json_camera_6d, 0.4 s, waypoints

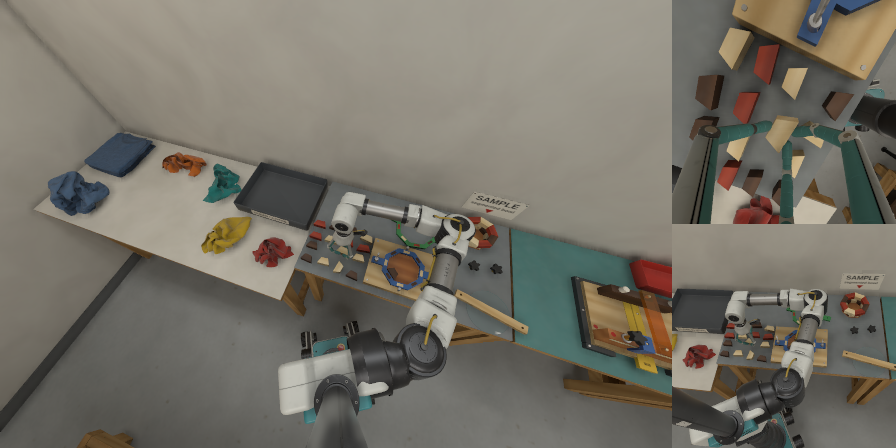R 30 125 1050, 0 49 87, -42 79 -45, 26, tips 0 -26 199, 11 12 197, -11 12 197. Base. Camera 1044, 0 -50 -87
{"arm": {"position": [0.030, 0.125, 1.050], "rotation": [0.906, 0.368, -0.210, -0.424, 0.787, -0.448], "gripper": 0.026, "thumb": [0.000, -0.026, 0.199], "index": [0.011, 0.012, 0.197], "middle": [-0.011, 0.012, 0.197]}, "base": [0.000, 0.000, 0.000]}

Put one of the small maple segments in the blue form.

{"arm": {"position": [0.096, 0.103, 0.949], "rotation": [0.918, 0.346, -0.196, -0.398, 0.798, -0.454], "gripper": 0.011, "thumb": [0.000, -0.011, 0.194], "index": [0.005, 0.002, 0.194], "middle": [-0.006, 0.002, 0.194]}, "base": [0.000, 0.000, 0.000]}
